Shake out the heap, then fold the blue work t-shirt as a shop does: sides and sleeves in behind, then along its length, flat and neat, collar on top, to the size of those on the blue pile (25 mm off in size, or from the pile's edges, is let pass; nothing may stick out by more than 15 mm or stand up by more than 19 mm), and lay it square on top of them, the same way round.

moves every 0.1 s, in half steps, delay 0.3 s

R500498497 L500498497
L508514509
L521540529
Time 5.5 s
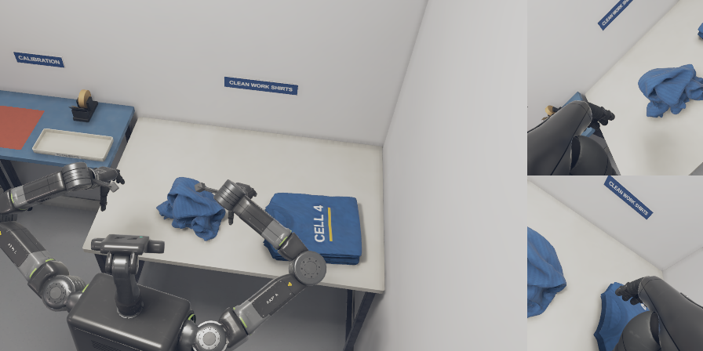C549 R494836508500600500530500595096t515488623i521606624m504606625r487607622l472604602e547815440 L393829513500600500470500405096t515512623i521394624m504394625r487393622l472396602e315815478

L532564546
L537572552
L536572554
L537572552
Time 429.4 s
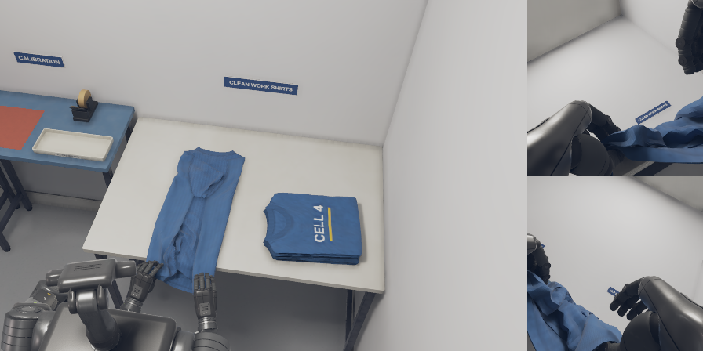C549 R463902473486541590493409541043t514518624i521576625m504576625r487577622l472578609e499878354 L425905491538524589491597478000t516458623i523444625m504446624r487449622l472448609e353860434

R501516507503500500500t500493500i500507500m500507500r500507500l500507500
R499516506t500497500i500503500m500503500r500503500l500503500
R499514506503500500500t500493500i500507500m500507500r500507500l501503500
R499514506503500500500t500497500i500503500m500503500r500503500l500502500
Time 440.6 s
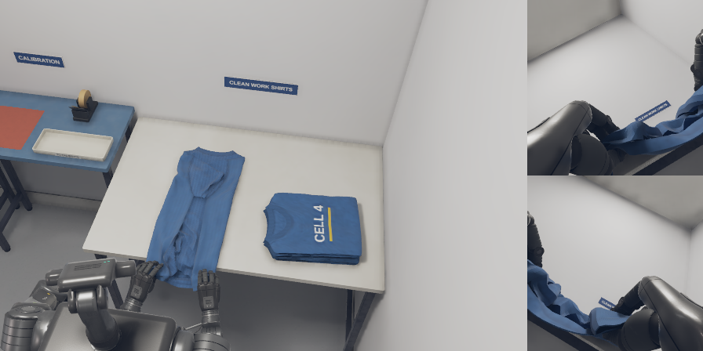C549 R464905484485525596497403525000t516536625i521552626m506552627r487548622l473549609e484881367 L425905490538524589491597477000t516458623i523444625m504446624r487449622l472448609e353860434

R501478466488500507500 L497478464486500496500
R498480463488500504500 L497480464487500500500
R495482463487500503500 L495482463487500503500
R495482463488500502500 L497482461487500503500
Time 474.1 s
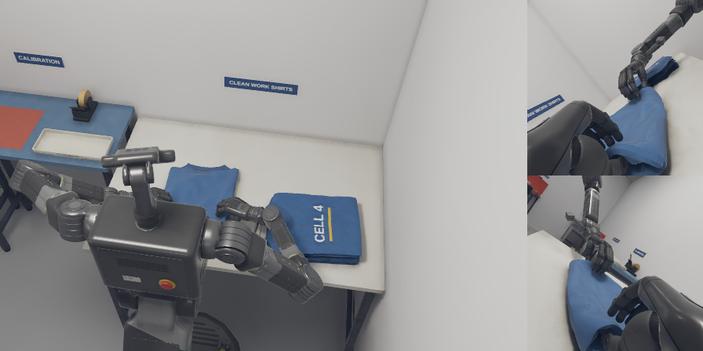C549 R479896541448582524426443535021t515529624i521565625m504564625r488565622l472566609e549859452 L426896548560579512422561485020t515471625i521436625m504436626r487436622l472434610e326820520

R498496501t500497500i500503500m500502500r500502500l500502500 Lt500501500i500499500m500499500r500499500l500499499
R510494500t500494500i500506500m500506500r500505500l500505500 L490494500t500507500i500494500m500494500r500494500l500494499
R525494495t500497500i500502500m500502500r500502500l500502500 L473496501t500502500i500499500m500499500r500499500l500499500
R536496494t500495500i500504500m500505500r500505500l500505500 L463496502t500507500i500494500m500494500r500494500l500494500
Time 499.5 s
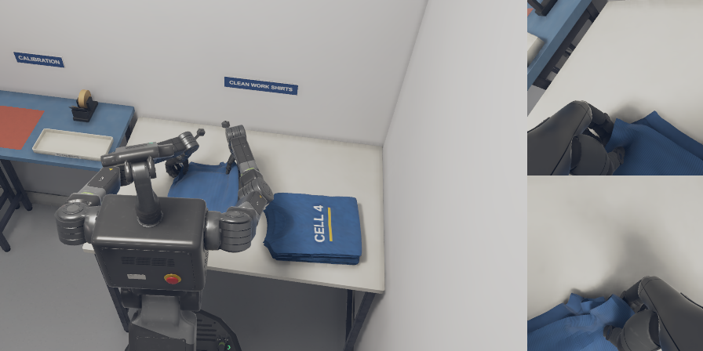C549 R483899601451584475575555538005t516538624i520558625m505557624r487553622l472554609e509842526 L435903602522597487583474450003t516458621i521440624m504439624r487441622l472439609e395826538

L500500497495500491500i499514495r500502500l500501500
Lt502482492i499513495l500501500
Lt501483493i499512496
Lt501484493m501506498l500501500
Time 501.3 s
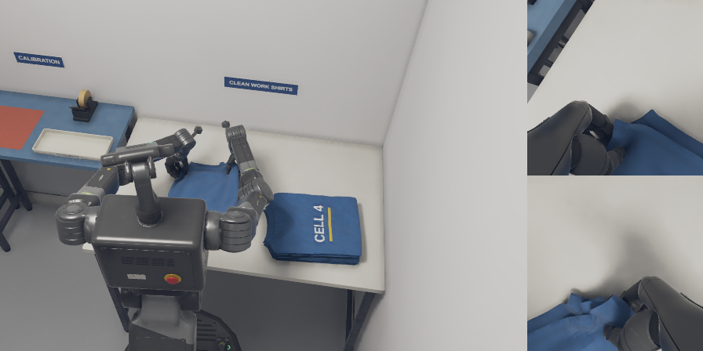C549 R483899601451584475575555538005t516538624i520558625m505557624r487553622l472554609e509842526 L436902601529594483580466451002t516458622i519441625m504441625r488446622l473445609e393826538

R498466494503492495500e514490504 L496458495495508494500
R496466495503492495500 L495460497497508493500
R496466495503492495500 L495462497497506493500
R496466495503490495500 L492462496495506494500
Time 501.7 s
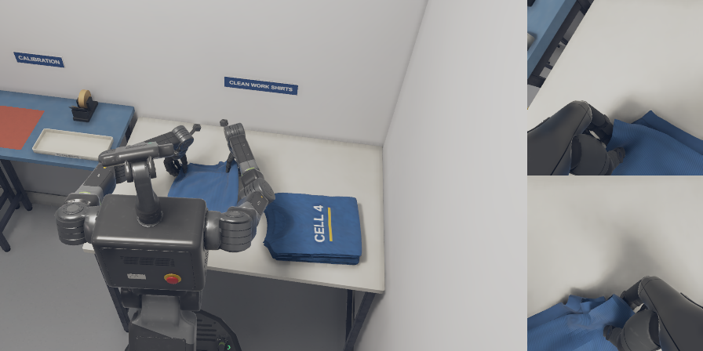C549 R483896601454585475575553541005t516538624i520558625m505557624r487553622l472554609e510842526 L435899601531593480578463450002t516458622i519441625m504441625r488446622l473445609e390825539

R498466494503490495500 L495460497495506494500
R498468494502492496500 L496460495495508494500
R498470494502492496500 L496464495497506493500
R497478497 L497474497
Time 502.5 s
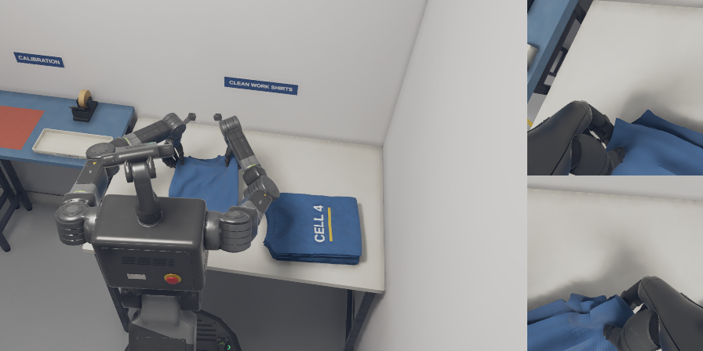C549 R483885600462589474573546551005t516538624i520558625m505557624r487553622l472554609e514840526 L434885600537589472571454446002t516458622i519441625m504441625r488446622l473445609e381820541

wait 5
R501480492510494500500 L497480493509508498500e471488503
R500464484518488503500 L496464485517514496500
R501450479524484504500 L492450481523518494500
R498450476525484505500 L494450477525518493500
R500452477525484505500 L495452481524518491500
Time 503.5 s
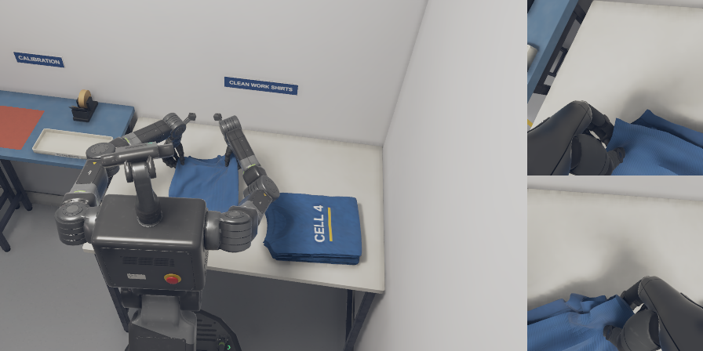C549 R483884600462589475572545552005t516538624i520558625m505557624r487553622l472554609e515840526 L434885600537589473570454445002t516458622i519441625m504441625r488446622l473445609e380820541

R500454477525482505500 L495454481524518491500
R501454479522482505500 L496454483522518492500
R501452479524482504500 L496452480523518494500
R501454479522484505500 L496452480525518493500
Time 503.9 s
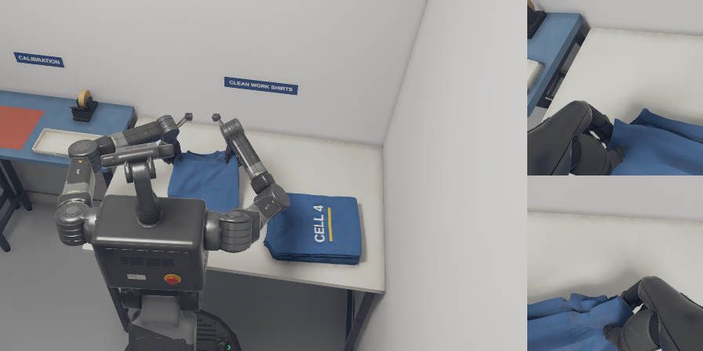C549 R483877597462591485566538564004t517538624i520558625m505557624r487553622l472554609e524844520 L433877597538591482562461432001t516458622i519441625m504441625r488446622l473445609e366816540

R501454479525484505500 L494452479525518493500
R500456477523484507500e539500471 L494456479524520491500e453486484
R500460477524484504500 L495460478522518492500
R501464476522484505500 L495464478522518492500
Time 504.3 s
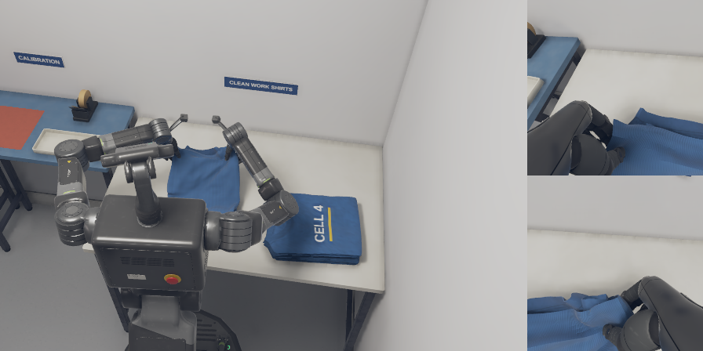C549 R483868593461592495557529577004t518539624i520559626m505557624r487553622l472554609e531846515 L433868594540591491551470420001t516458622i519441625m504441625r488446622l473445609e356815538

R500464474522484505500 L497464477522518492500
R500464474522484505500 L495464478523518494500
R498462476524484504500 L497464477523518494500
R500464477523484507500 L494464477522518492500
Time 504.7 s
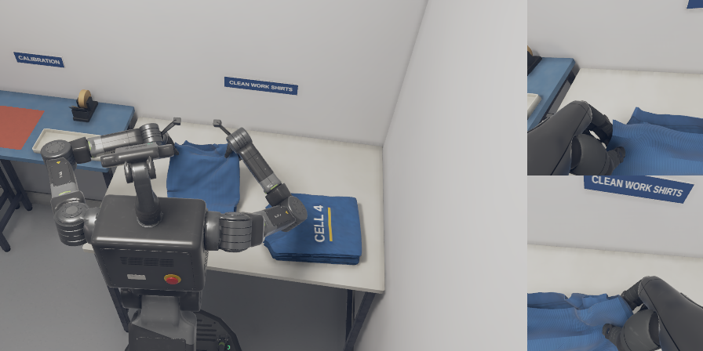C549 R483860589457590506547516587004t518539624i520559626m505557624r487553622l472554609e538846509 L432860590545589502538482409001t516458622i519441625m504442625r488446622l473445609e347812534

R501464476523484507500 L494464477522518492500
R501464476522484505500 L495464478522516492500
R500464474524484504500 L495466478523516494500
R498464476524484504500 L495466478522518492500e467494475
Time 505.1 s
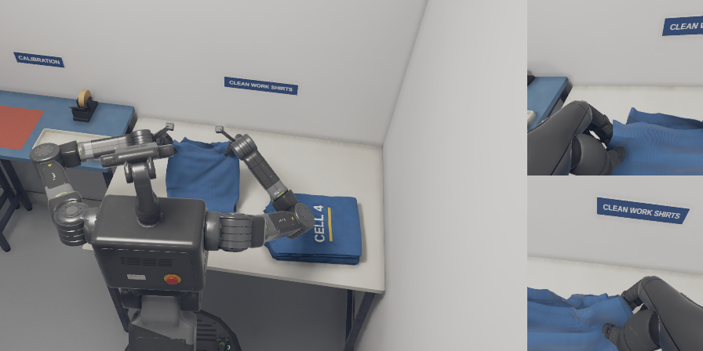C549 R483853585453587515537504593004t519539623i520559626m505557624r487553622l472554609e544847503 L432853587550586509526495404001t516458622i519441625m504442625r488446622l473445609e340812530

R500464477522484505500 L495464478522518492500
R500460477522484505500 L495460478522518492500
R500456477522486505500 L495458478523516494500
R497454474522486505500 L495454478521516494500
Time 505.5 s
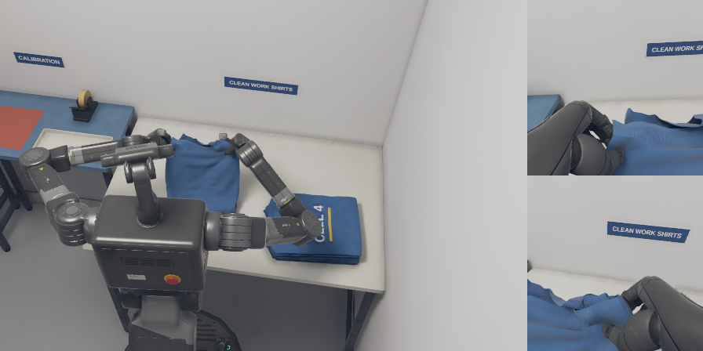C549 R483846581449583523527490596004t519540623i519560626m505557624r487553622l472554609e550847495 L431847583555582516516509402001t517458622i519441625m504442625r488446622l473445609e333813526

R497454474522486505500 L495452478521516494500
R498454476522484505500 L496452480521516494500
R498454476522484505500 L496454480522516492500
R500454477521486504500 L496454480522516492500
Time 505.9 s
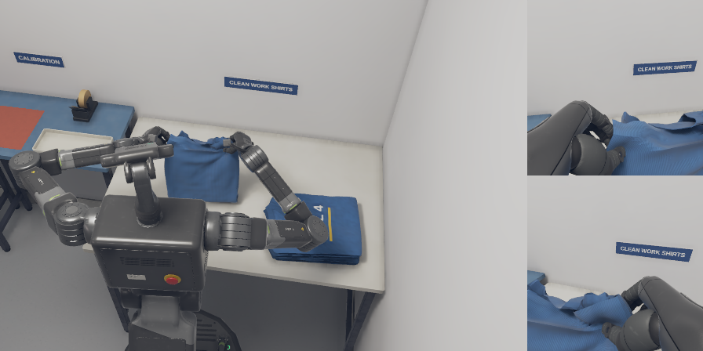C549 R482838577444577530518476595003t520540623i519560626m505557624r487553622l472554609e554845490 L431839580561577521505523403001t517457622i519441625m504442625r488446622l473445609e327812521

R498456478521486504500t499527487 L495458481521516494500
R499470486e517484483 L496470485515512496500e484490487
R498486491507496502500
Rm500493497
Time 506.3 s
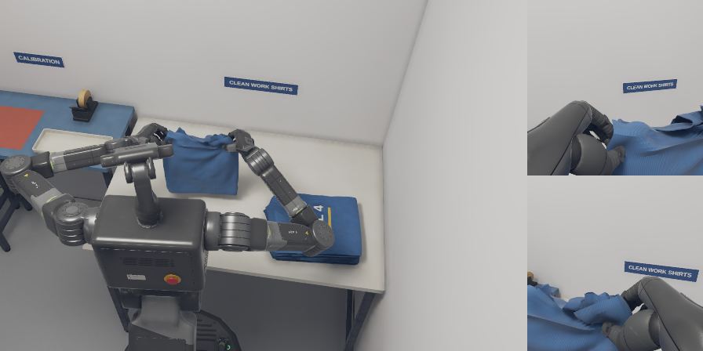C549 R482830573438571535510463592003t520540623i519560626m505557624r487552622l472554609e558843484 L430830576566570525497536407001t517457622i519441625m504442625r488447622l473445609e323811516

hold
R500498500
hold
hold
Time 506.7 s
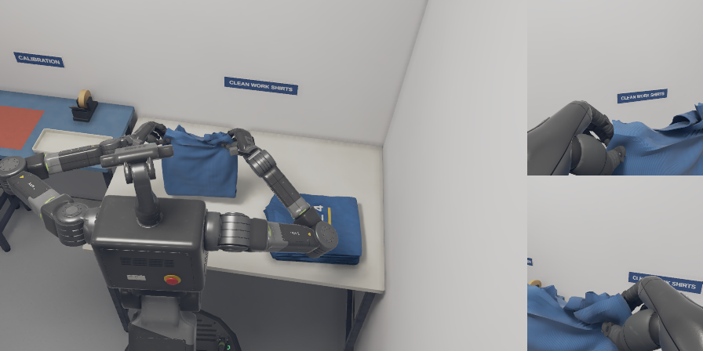C549 R481826571436568537507457590003t520541623i519560626m505556624r487552622l472554609e560841482 L430826574569568526492542410001t517457622i519441625m504442625r488447622l473445609e320810514

hold
hold
hold
hold
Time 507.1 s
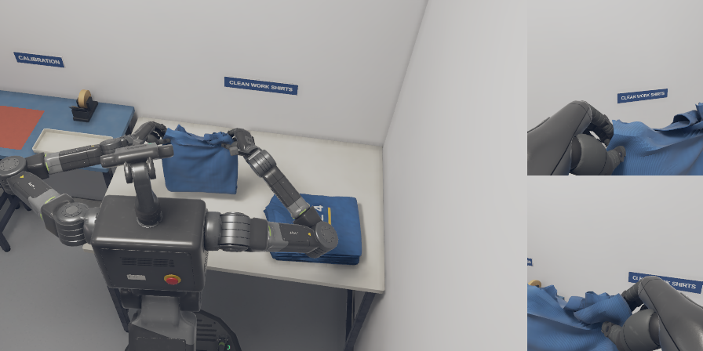C549 R482826572436568537507457590003t520541623i519560626m504556624r487552622l472554609e560841482 L430826575569568526493542410001t517457622i519441625m504442625r488447622l473445609e320810514

hold
R500478497 L499478498
R502460499 L500458500500498500500
R502444499t499527487 L498444501
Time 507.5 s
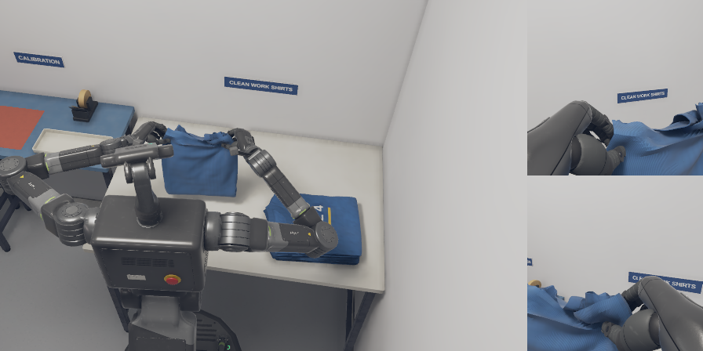C549 R482826572436568537507457590003t520541623i519560626m504556624r487552622l472554609e560841482 L430826575569568526493542410001t517457622i519441625m504442625r488447622l473445609e320810514

R500446497 L500444500
R502446496500498500500i501480492 L498444501
R502448496 L499448498
R502464499r500499500 L499466498
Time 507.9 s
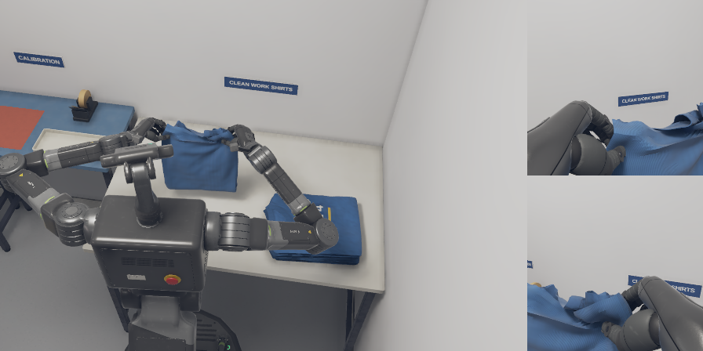C549 R482821572436568537507457590003t521541623i519560626m504556624r487552622l472554609e561839485 L430821575569568526493542409001t517457622i519441625m504442625r488447622l473445609e321807515

Rl500499500
Ri497480492
hold
Rm500493497
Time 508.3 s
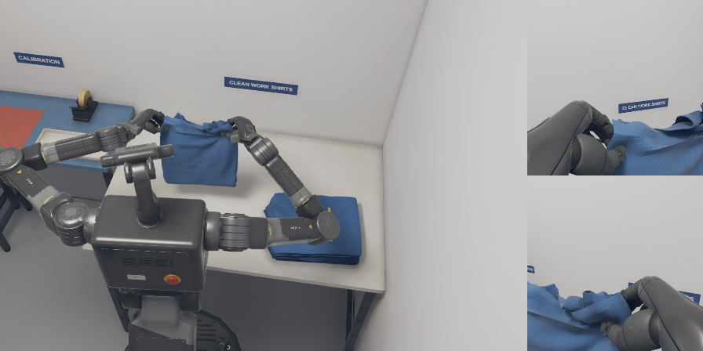C549 R482812571436568536506458590003t522540623i523560626m504556624r487552622l472554609e561835489 L430812575569568526493542409001t517457622i519441625m504442625r488447622l473445609e321802516

B500498500
B499490500
B497476500
B496462500
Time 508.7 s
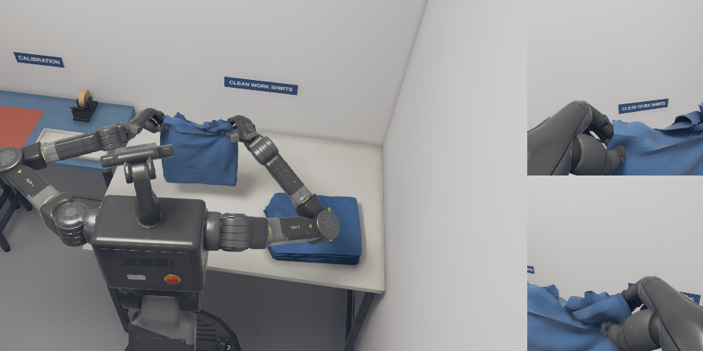C549 R482811571436568536506458590003t521541623i521560626m504556624r487552622l472553609e561835489 L430811575569568526493542409001t517457622i519441625m504442625r488447622l473445609e321802516

B495451500
B494445499
B494445500
B495452500
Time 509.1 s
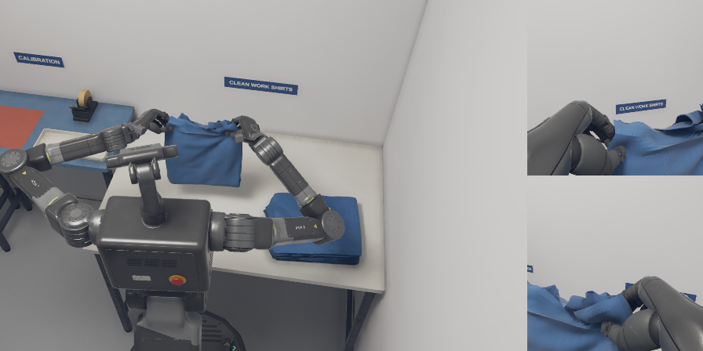C549 R488811570436568536506458590002t521541623i521560626m504556624r487552622l472553609e569835488 L436812574569567526494542409001t517457622i519441625m504442625r488447622l473445609e329802515

R487494497500500500500 B496463500
R486496499 B497477499
hold
B500500494
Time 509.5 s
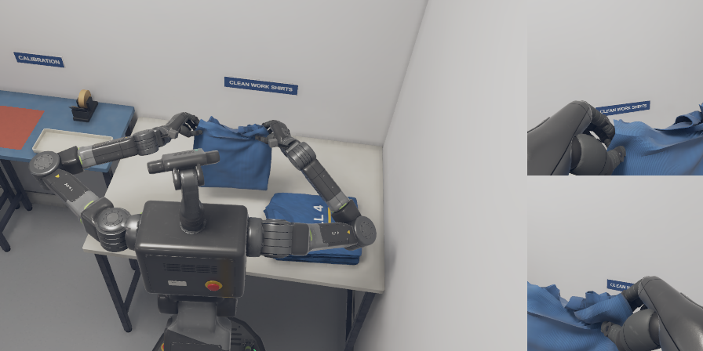C549 R514811567435567536506458590002t521541623i521561626m504556624r487552622l472553609e591835485 L462811571568568526493542410001t517457622i519441625m504442625r488447622l473445609e351802512

B500502486
B500501475
B500500466
B500499457
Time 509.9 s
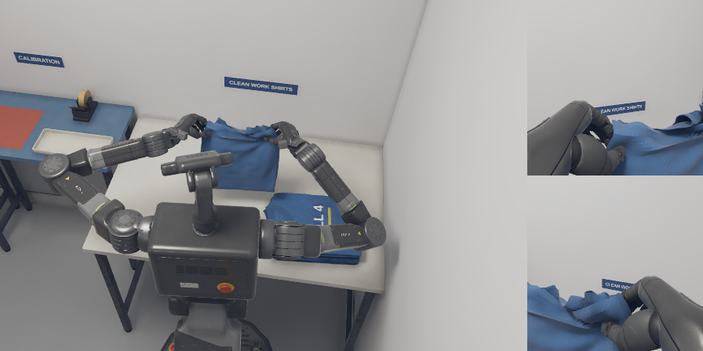C549 R518811566436567537507458590002t521541623i521561626m504556624r487552622l472553609e596835484 L466811570569568526493542410001t517457622i519441625m504442625r488447622l473445609e356802511

Rm501493497 B500499449
B500499441
B500500435
B500500428
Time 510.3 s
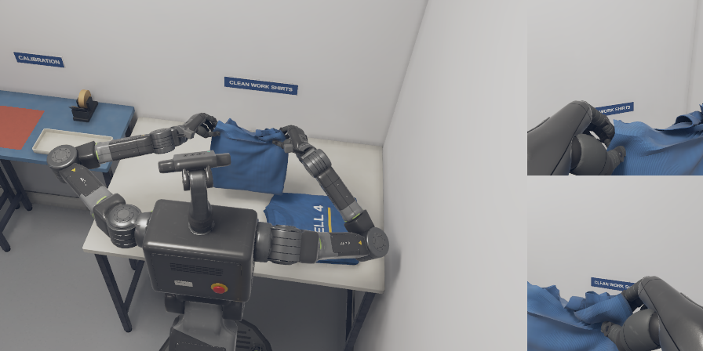C549 R526811563439567541514458590003t521541623i521561626m504556624r487552622l472553609e599835472 L475811570571568521486542410001t517457622i519441625m504442625r488447622l473445609e363802522

B500500423
B500500419
B500500416
B500500413
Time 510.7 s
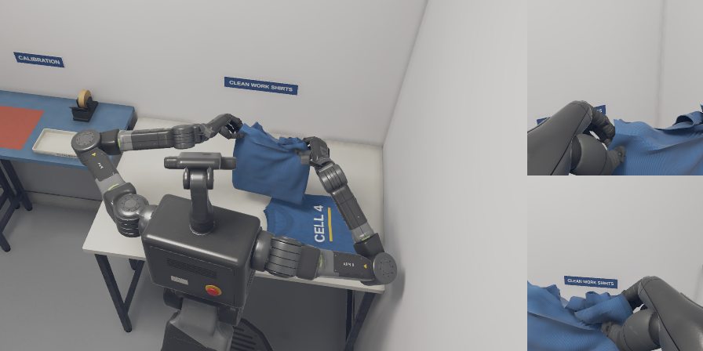C549 R545811552446567551529458586003t521541623i521561626m504556625r487552622l472553609e601835449 L496811568573568508471542414001t517457622i519441625m504442625r488447622l473445609e377802541

Rt499527487 B500500412
B500500414
B500500415
Ri499478491 Ll500501500 B500500417
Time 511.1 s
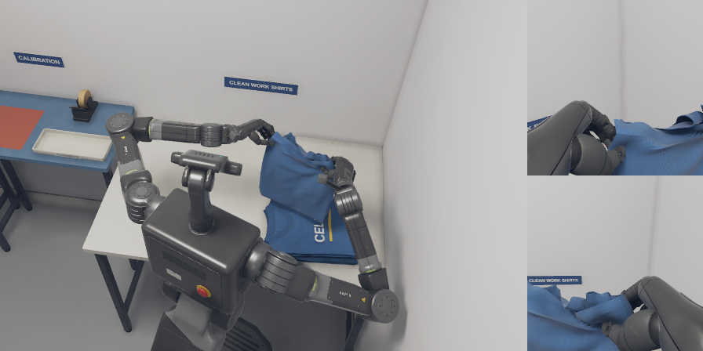C549 R569811530462567563550458575003t520541623i521561626m504557625r487552622l472553609e597835419 L525811559573568489449542425001t517457622i519441625m504442625r488447622l473445609e401802561

Rm500491496 B500500420
Rr500499500 B500500425
B500500431
B500500436
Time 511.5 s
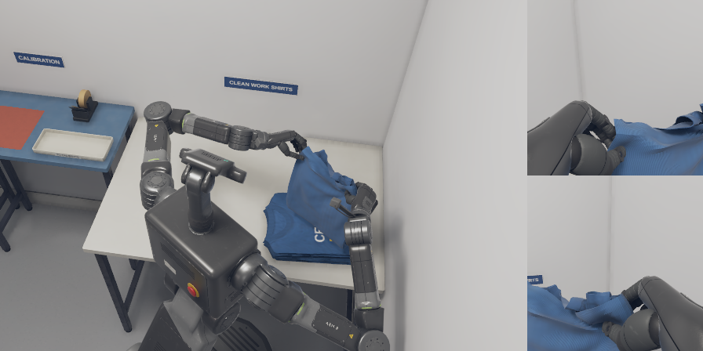C549 R583811508476567570565458563003t520542623i521562627m504557625r487552622l472553609e585835390 L547811545569568474435542437001t517458622i519441625m504442625r488447622l473445609e430802575

B500500444
B500500451
B500500460
B500500470
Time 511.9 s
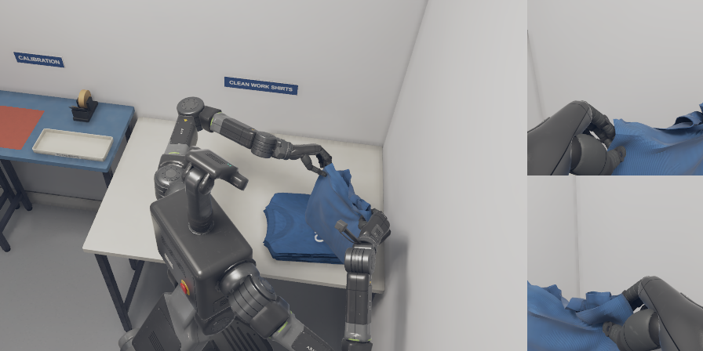C549 R593811481493567574578458546003t519542623i520562627m504557625r487551622l472553609e571835369 L566811526561568459422542454001t517458622i519441625m504442625r488447622l473446609e455802582

B500500479
B500500488
hold
hold
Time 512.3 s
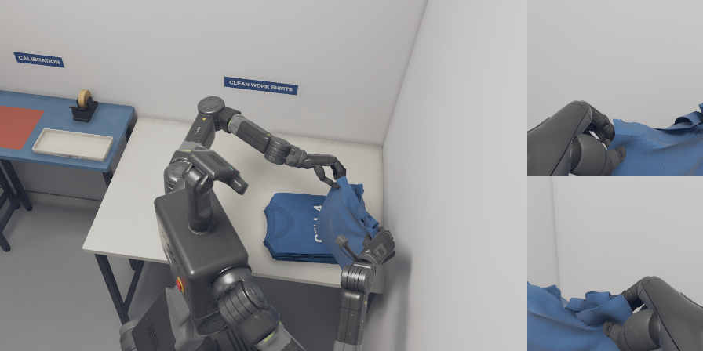C549 R595811467501567574583458537003t519542623i520562627m504557626r487551622l472553609e560835358 L574811515556568452417542463001t517458622i519441625m504442625r488447622l473446609e471802583

hold
hold
hold
hold
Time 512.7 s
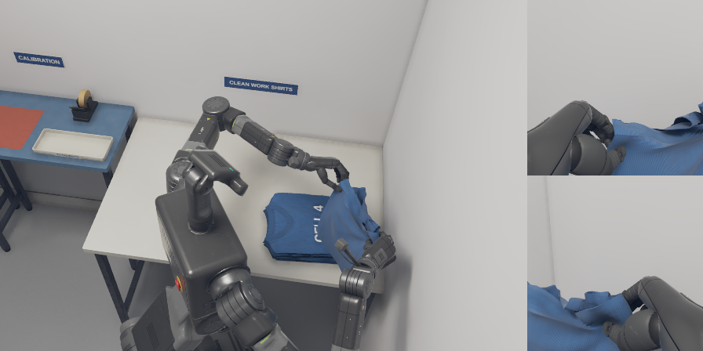C549 R596811464503567574584458535003t519542623i520562627m504557626r487551622l472553609e558835356 L576811512554568450416542465001t517458622i519441625m504442625r488447622l473446609e474802583

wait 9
R502500519500504500500 L511500520500506500500
R506502536499508498500 L524502540502510499500
R509502552499512498500 L534502558502512499500
R510500554499512498500 L532502559502514499500
R509500552500512497500 L531502557500514497500
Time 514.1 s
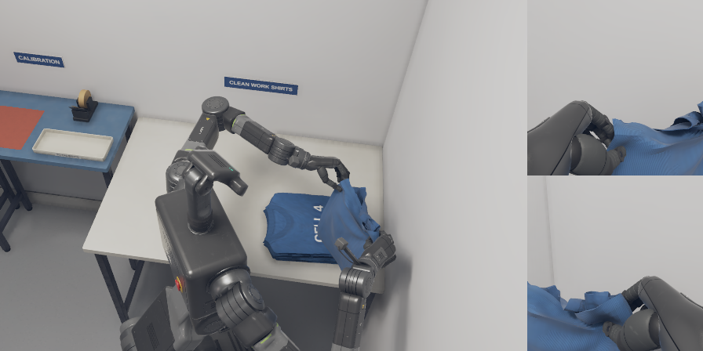C549 R596811465504567574584458534003t519542623i520562627m504557626r487551622l472553609e558835357 L577812514553568449415542467001t518458622i519441625m504442625r488447622l473446609e474802583

R509502549500512497500 L531502554500514497500
R508502545500512497500 L530500550502512499500
R508500545499510498500 L530498550502512499500
R507500543499510498500 L530498550502512499500
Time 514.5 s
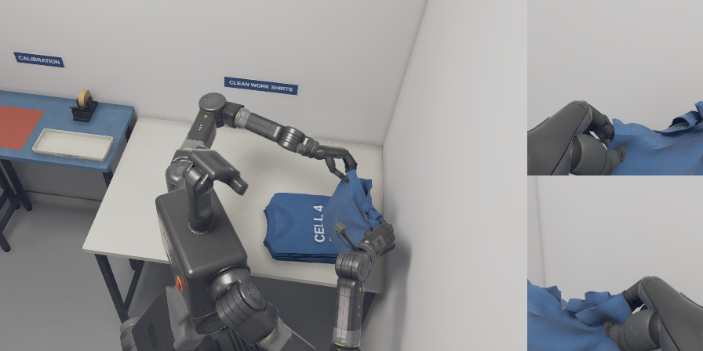C549 R599812475510568573586457529003t519542623i520562627m504557626r487551622l472553609e564839370 L583812523550568446413543474001t518458622i519441625m504442625r488447622l473446609e471799584

R508500545499510498500 L530500553503512497500t501476488
R508502548500512497500 L532500552503512497500
R509502549500512497500 L532502552500512497500
R508502548500512497500 L532502552500514497500
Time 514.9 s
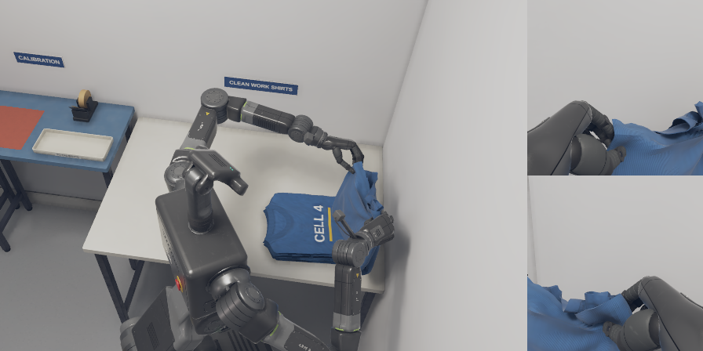C549 R601813483515568572587456523003t519542623i520562627m504557626r487551622l472553609e567842382 L589813533546568442412544481001t518458622i519441625m504443625r488447622l473446609e472793583

R509500546499510498500 L532502552500514497500
R509500546499512498500 L532500552503514497500
R509502546500512497500 L532500552503512497500
R508502548500512497500 L533500553503512497500
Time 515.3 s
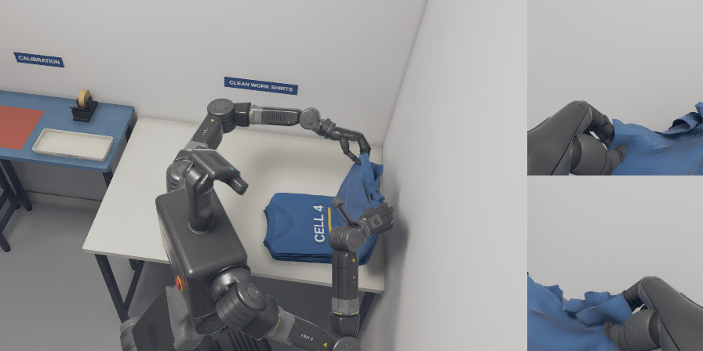C549 R603814494522568570588455516003t519542623i520562627m504557626r487551622l472553609e569843394 L597814545541567439411545490001t518458622i519441625m504443625r488447622l473446609e478803582

R509502546500512497500 L534502552502512499500
R509500546499510498500e502490553 L533500550502514499500
R509500546499510498500e500488551 L533500550502514499500
R506500533499508498500e500490538 L523498535
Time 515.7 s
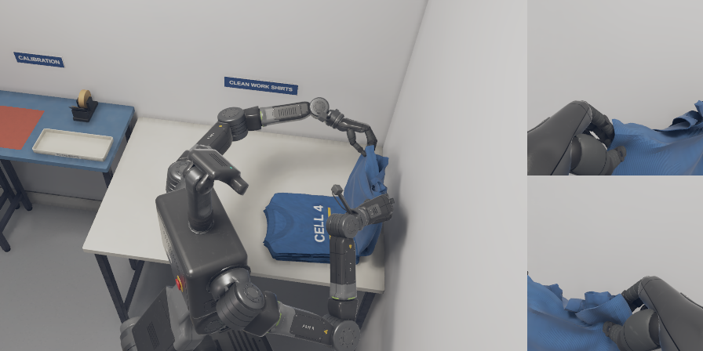C549 R606815504528568568588454509003t519542623i520562627m504557626r487551622l472553609e569844405 L603814555537568436411546498001t518458622i519441625m504443625r488447622l473446609e487809578

L511498517502504499500
R499498498502502499500
hold
R499496496
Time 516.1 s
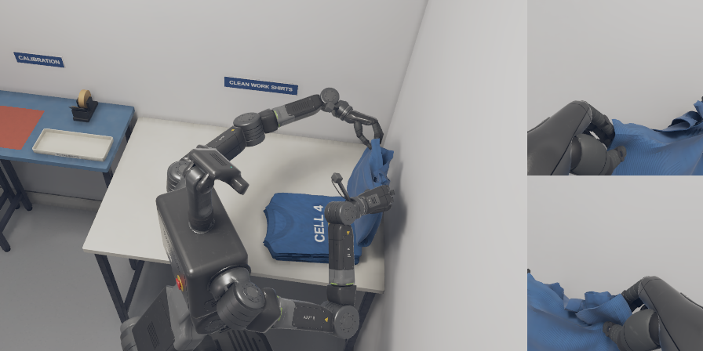C549 R608815512533568565588453505003t519542623i520562627m504557626r487551622l472553609e569842415 L609815564532567433412547505001t518458622i519441625m504443625r488447622l473446609e502807569

hold
hold
L501498494
hold
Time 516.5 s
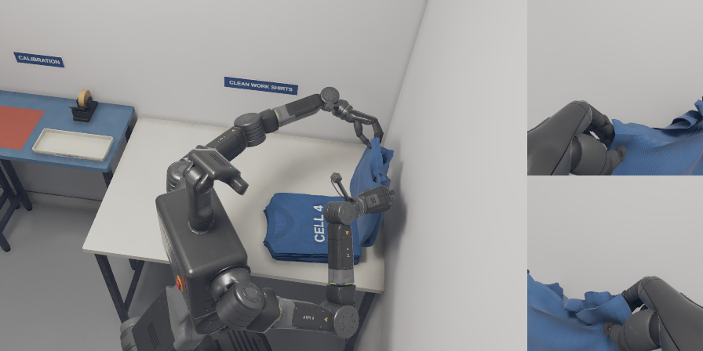C549 R608815512533568566588453504003t519542623i520562627m504557626r487551622l472553609e569842415 L608815564532568434412547506001t518458622i519441625m504443625r488447622l473446609e502806569

L499498493
hold
hold
hold
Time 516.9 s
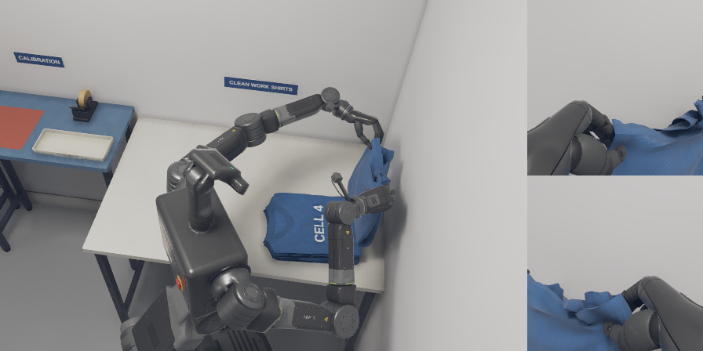C549 R608815512533568566588453504003t519542623i520562627m504557626r487551622l472553609e569842415 L609815564532568434412547505001t518458622i519441625m504443625r488447622l473446609e503806569

L497496497
hold
R497498497
R501512494 L499510496
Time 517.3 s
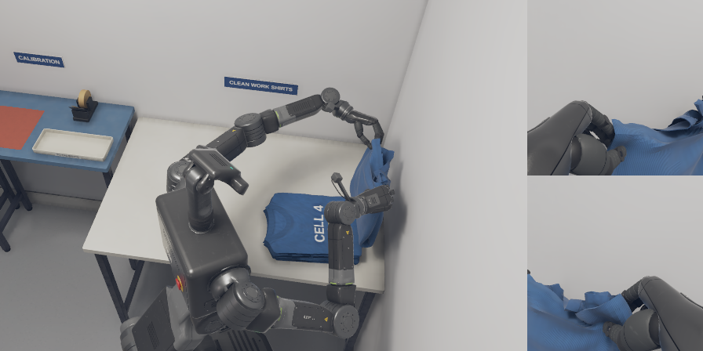C549 R608815512533568566588453504003t519542623i520562627m504557626r487551622l472553609e569842415 L609815564532568434412547505001t518458622i519441625m504443625r488447622l473446609e503806569

R501530492 L501528494
R504544489 L502542493
R504544489 L502542493
R492534491 L491532495500502500500
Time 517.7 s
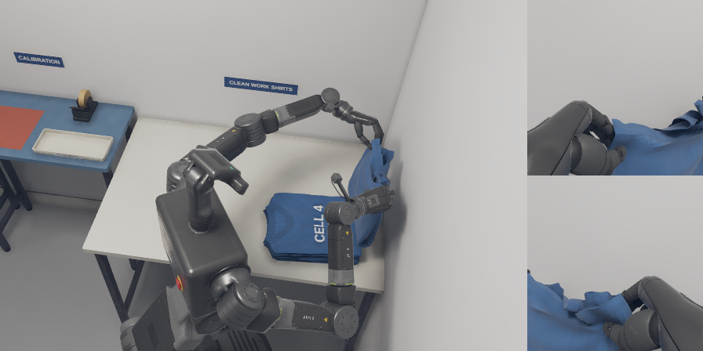C549 R608817512533568566588453504003t519542623i520562627m504557626r487551622l472553609e569842415 L609817564532568434412547505001t518458622i519441625m504443625r488447622l473446609e503806569

R477520493500500497500 L475520497500502497500
R463508496499498496500 L463508499501502494500e459516526
R460506499498498494500 L460504499502502493500
R460506499498498494500 L462504497501504494500
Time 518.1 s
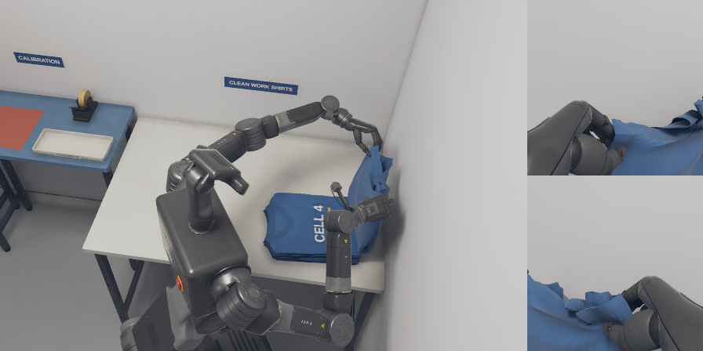C549 R609824510533568566588453504003t519542623i520562627m504557626r487551622l472553609e566847411 L609824563532568434412547506001t518458622i519441625m504443625r488447622l473446609e503811568

R462508497499498496500e493510495 L463508496501504494500
R462510497499496496500e493510495 L461512496501504494500
R458514498499496496500e491514495 L458514498503504495500
R453518499498496494500e486518496 L455516498503504495500
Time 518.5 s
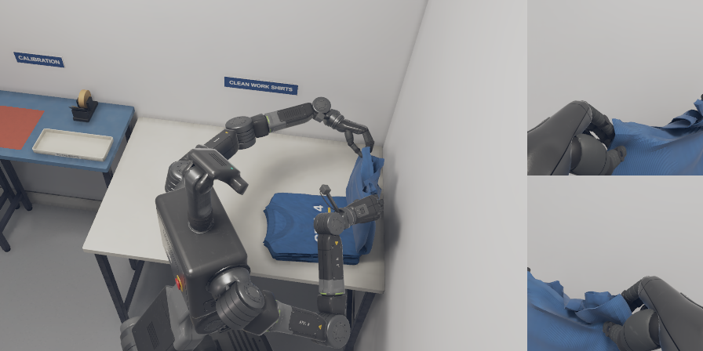C549 R601826511535567565586450506003t519542623i520562627m504557626r487551622l472553609e564850411 L602826563533567433414550508001t518458622i519441625m504443625r488447622l473446609e494814573

R452518498498498494500 L455516498503504495500
R453518497498498494500 L456516497501504494500
R455520498498496494500 L458518498501504494500
R458520498498496494500 L459522497503502495500
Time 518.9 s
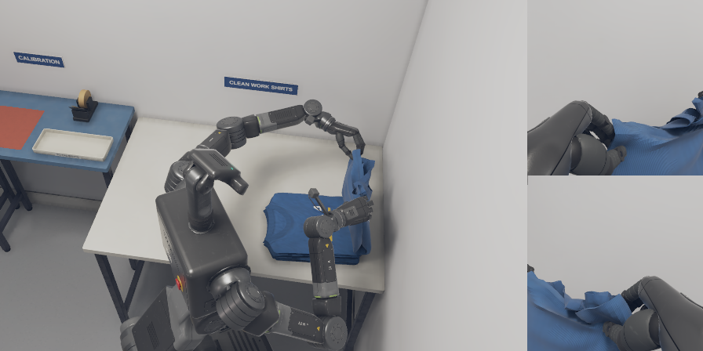C549 R593829511535567566584447508003t519542623i520562627m504557626r487551622l472553609e562853410 L594829563534567434416553510001t518458622i519441625m504443625r488447622l473446609e486818576

R460524499498496494500 L460524499503502495500
R460526499498498494500 L462524497502504493500
R460526499498498494500e485516494 L463524499501504494500
R460526499498498494500 L463526499503504495500
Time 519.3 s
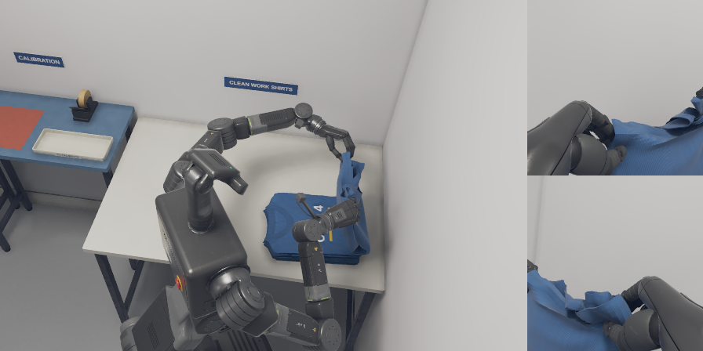C549 R585834511537566565582444511002t519542623i520562627m504557626r487551622l472553609e559856409 L586833563536566434418556513001t518458622i519441625m504443625r488447622l473446609e478822578

R462526497498498494500 L463526499503502495500
R462526497498496494500 L462526497502504493500
R460524499498496494500 L462526497502504493500e468528495
R462526497498496494500 L463524499e472534491
